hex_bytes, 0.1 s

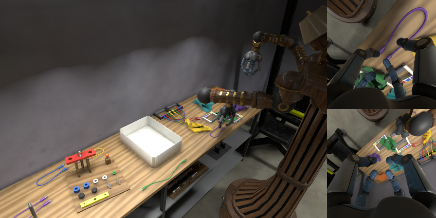R 730 684 1667, 0 100 0, -79 -1 62, 44, tips 0 -32 178, 31 0 179, 0 31 178, -32 0 179. L 588 1108 1535, 0 100 0, -72 0 -69, 85, tips 0 70 180, 20 0 179, 0 -34 132, -19 0 178. Base. Camera 1170, 3 54 84, 100 -5 0

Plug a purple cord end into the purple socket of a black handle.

800800800800800800C6D8008008008008008008008008008008008008008008008008008007408008917E0800800800800800800800800800800800800
